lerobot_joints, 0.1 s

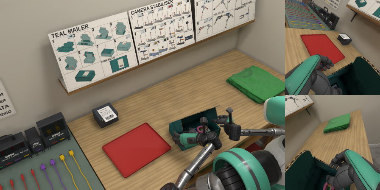R joints 39 31 -69 119 -13 -104 165, 479 -83 961, 80 28 -53, 20 -96 -20, 25, tips 15 27 124, 21 67 125, 4 67 125, -13 67 122, -27 70 109. L joints 29 36 -59 124 -17 -98 160, 478 124 961, 80 -28 -53, -21 -96 19, 68, tips 15 -5 124, 21 -89 126, 4 -89 125, -12 -89 122, -27 -90 109. Torso joints 321. Base. Camera -273 661 2019, 69 -29 -66, -40 -92 -2
{"right_j1.pos": 38.8, "right_j2.pos": 30.8, "right_j3.pos": -69.0, "right_j4.pos": 119.2, "right_j5.pos": -13.5, "right_j6.pos": -103.9, "right_j7.pos": 165.5, "right_grip.pos": 26, "right_thumb_x.pos": 15.5, "right_thumb_y.pos": 26.9, "right_thumb_z.pos": 124.2, "right_index_x.pos": 20.7, "right_index_y.pos": 66.6, "right_index_z.pos": 125.3, "right_middle_x.pos": 3.9, "right_middle_y.pos": 67.1, "right_middle_z.pos": 125.3, "right_ring_x.pos": -12.8, "right_ring_y.pos": 67.4, "right_ring_z.pos": 122.0, "right_little_x.pos": -26.9, "right_little_y.pos": 69.7, "right_little_z.pos": 109.4, "left_j1.pos": 29.3, "left_j2.pos": 36.1, "left_j3.pos": -59.4, "left_j4.pos": 123.7, "left_j5.pos": -16.9, "left_j6.pos": -98.3, "left_j7.pos": 159.8, "left_grip.pos": 71, "left_thumb_x.pos": 15.4, "left_thumb_y.pos": -5.2, "left_thumb_z.pos": 124.1, "left_index_x.pos": 21.3, "left_index_y.pos": -88.7, "left_index_z.pos": 125.9, "left_middle_x.pos": 4.0, "left_middle_y.pos": -88.5, "left_middle_z.pos": 125.3, "left_ring_x.pos": -12.4, "left_ring_y.pos": -89.4, "left_ring_z.pos": 121.8, "left_little_x.pos": -27.1, "left_little_y.pos": -89.8, "left_little_z.pos": 109.0, "t1.pos": 320.5, "forward.pos": 0.0, "left.pos": 0.0, "turn_left.pos": 0.0}

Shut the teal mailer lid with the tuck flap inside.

{"right_j1.pos": 36.7, "right_j2.pos": 30.2, "right_j3.pos": -67.0, "right_j4.pos": 119.7, "right_j5.pos": -15.3, "right_j6.pos": -103.8, "right_j7.pos": 163.7, "right_grip.pos": 26, "right_thumb_x.pos": 15.5, "right_thumb_y.pos": 27.0, "right_thumb_z.pos": 124.2, "right_index_x.pos": 20.6, "right_index_y.pos": 66.5, "right_index_z.pos": 125.3, "right_middle_x.pos": 3.9, "right_middle_y.pos": 67.3, "right_middle_z.pos": 125.3, "right_ring_x.pos": -12.8, "right_ring_y.pos": 67.4, "right_ring_z.pos": 121.9, "right_little_x.pos": -27.0, "right_little_y.pos": 69.9, "right_little_z.pos": 109.4, "left_j1.pos": 27.0, "left_j2.pos": 35.3, "left_j3.pos": -57.2, "left_j4.pos": 124.2, "left_j5.pos": -18.5, "left_j6.pos": -98.0, "left_j7.pos": 158.0, "left_grip.pos": 72, "left_thumb_x.pos": 15.5, "left_thumb_y.pos": -5.1, "left_thumb_z.pos": 124.0, "left_index_x.pos": 21.4, "left_index_y.pos": -88.9, "left_index_z.pos": 125.9, "left_middle_x.pos": 4.0, "left_middle_y.pos": -88.7, "left_middle_z.pos": 125.4, "left_ring_x.pos": -12.3, "left_ring_y.pos": -88.7, "left_ring_z.pos": 121.3, "left_little_x.pos": -28.0, "left_little_y.pos": -91.1, "left_little_z.pos": 108.6, "t1.pos": 320.6, "forward.pos": 0.2, "left.pos": 0.2, "turn_left.pos": 0.0}
